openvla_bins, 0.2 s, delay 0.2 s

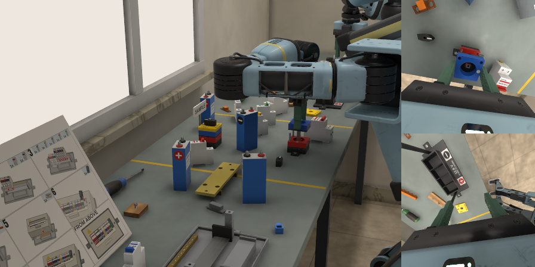R 542 -288 1990, 2 94 33, 80 19 -57, 73. L 297 -34 1624, 1 94 33, 38 -31 87, 55. Base. Camera 1470, -2 -94 -34

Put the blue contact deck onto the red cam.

128 128 128 128 128 128 169 128 128 128 128 128 128 106 128 128 128
